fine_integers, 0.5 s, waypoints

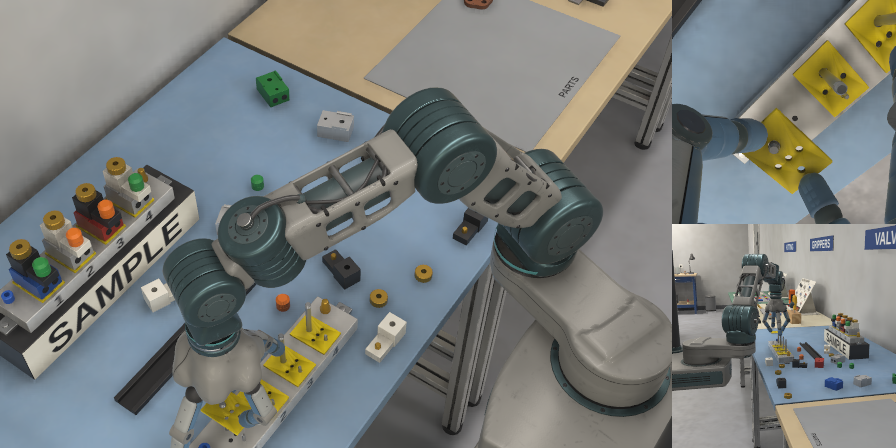R 426 351 102, 0 0 -100, -100 -1 0, 39, tips 0 -29 156, 101 0 155, 0 29 157, -97 0 156. Base. Camera -19 742 1149, 37 -52 -77, -82 -57 0
42604,35131,10231,22277,-22117,67,3936,0,-2935,15624,10132,0,15460,0,2901,15664,-9731,0,15560,0,0,0

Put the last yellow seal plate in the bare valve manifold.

42626,35165,7260,22281,-22123,64,2444,0,-1738,15128,10124,0,15466,0,1000,14758,-9716,0,15565,5,1,-1
